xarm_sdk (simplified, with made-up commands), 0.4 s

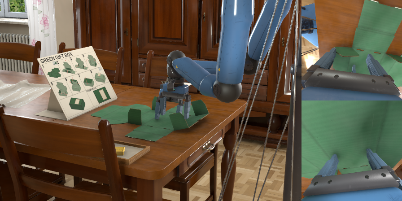R 485 -12 19, -4 34 -94, -99 -13 0, 88. L 396 71 75, 2 0 -100, 99 13 2, 94. Base. Camera -587 1659 636, 55 -79 -26, -82 -57 0
right.set_servo_cartesian([484.7, -11.9, 18.9, -179.9, 20.2, -82.6])
right.set_gripper_position(793)
left.set_servo_cartesian([395.6, 71.4, 74.5, 178.6, -0.1, 97.3])
left.set_gripper_position(850)
base.move(0.0, 0.0, 0.0)

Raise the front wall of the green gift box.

right.set_servo_cartesian([483.2, -12.4, 5.5, -180.0, 20.2, -82.5])
right.set_gripper_position(794)
left.set_servo_cartesian([442.4, 76.1, 86.8, 177.9, -0.1, 97.5])
left.set_gripper_position(848)
base.move(0.3, 0.0, 0.0)
